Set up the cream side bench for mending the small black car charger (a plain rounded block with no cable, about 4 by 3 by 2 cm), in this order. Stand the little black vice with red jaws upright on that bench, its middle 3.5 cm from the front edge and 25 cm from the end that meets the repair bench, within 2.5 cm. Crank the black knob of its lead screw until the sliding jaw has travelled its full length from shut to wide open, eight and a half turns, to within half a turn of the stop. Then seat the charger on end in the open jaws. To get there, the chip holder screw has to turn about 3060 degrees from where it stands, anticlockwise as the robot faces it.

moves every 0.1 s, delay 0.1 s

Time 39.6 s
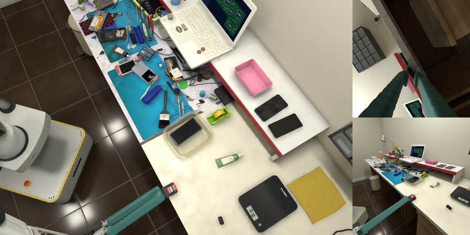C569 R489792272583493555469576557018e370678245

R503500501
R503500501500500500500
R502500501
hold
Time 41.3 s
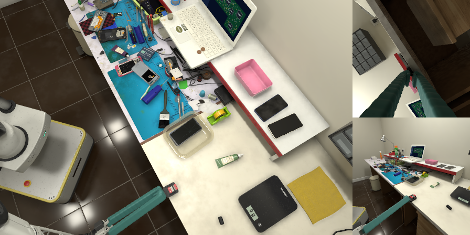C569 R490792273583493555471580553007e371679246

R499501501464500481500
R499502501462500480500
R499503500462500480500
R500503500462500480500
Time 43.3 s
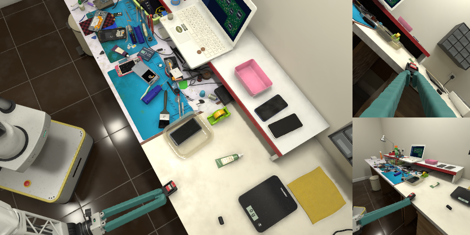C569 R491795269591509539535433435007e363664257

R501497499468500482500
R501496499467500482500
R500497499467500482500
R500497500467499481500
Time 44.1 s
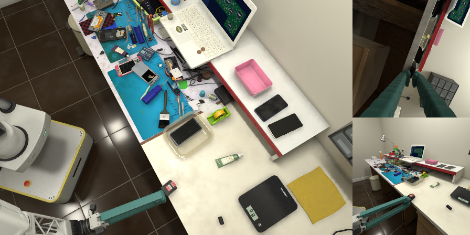C569 R492792269593497536486405528007e369670253

R499497501466499481500
R499497502465499481500
R499498502464500480500
R499499502464500480500
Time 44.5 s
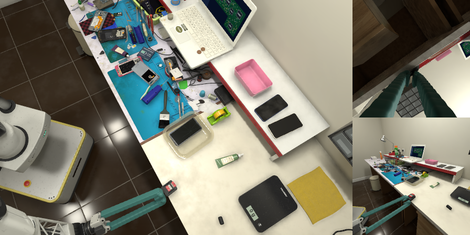C569 R491791270591491541463439570007e371675250

R498499503464500481500
R498500503468500483500
R499501502475500486500
R500501501486500492500
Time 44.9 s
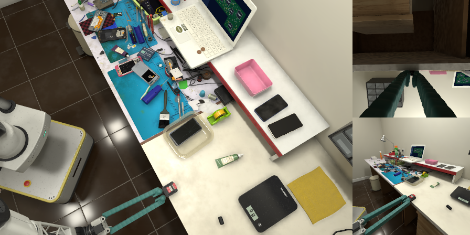C569 R490791271588488546453491588007e372679247

R500501501
R500501501499500500500
hold
hold
R500501500500500500511
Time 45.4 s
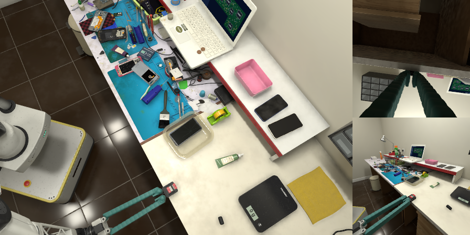C569 R490791271588488547453501588007e373680246

hold
hold
hold
hold
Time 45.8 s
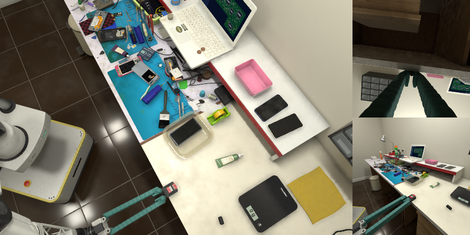C569 R490791271588488547453501588014e373680246

hold
R499500500506500504500
R498500498516500509500
R498500497525500513500
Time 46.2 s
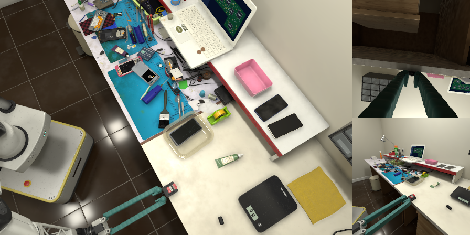C569 R490791271588488546453496588018e373680246

R500501496532500517500
R501501497535500519500
R501501498535500519500
R501502498535500519500
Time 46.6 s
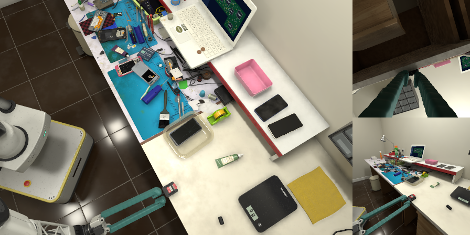C569 R490792269590490541459448575018e372678247

R501502498535500519500
R501502498535500519500
R501503499534500519500
R500503499534500519500
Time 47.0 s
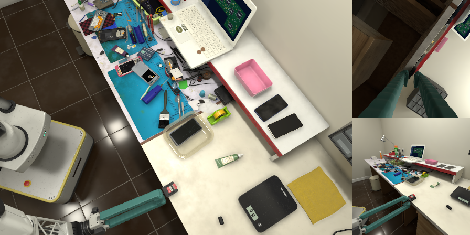C569 R490793268593494537480409536018e370674250

R500503500534500519500
R500503500533500519500
R500503501533500519500
R499502501533500519500
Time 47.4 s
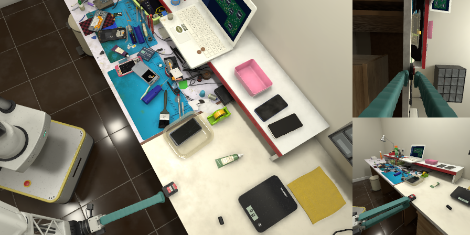C569 R491794268593501537507401486018e367669253

R499502501533500519500
R499503501532500518500
R499502502532500518500
R499502502533500518500
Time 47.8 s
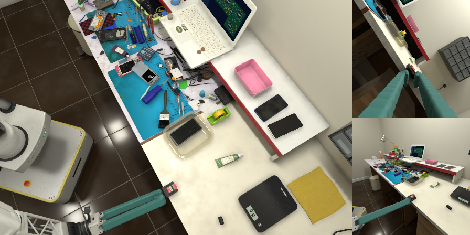C569 R490795269592507539531425441018e364666255

R499501502533500518500
R499501503532500518500
R498500504532500518500
R498500503533500518500
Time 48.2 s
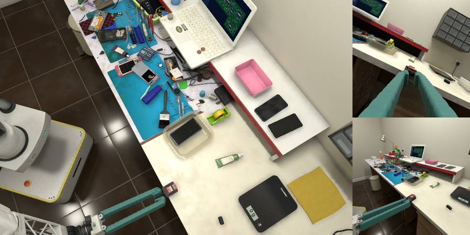C569 R490796270589511543545472415018e363664256

R498500503533499518500
R499499503533499518500
R499498502533500517500
R499498502533500517500
